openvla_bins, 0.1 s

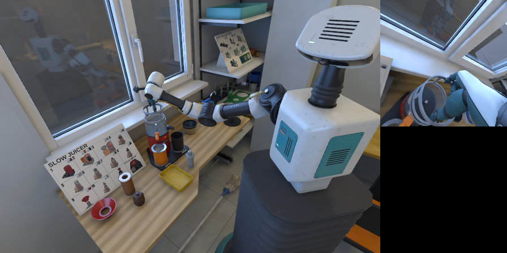R -217 -109 1147, 6 83 56, -46 -48 75, 56, tips 17 0 126, 16 99 126, 6 43 74, -10 40 66, -21 39 60. Base. Camera 884, -5 -82 -57

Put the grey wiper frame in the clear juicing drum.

128 128 128 128 128 128 255 128 128 128 128 128 128 128 128 128 128 128 128 128 128 128 128 128 128
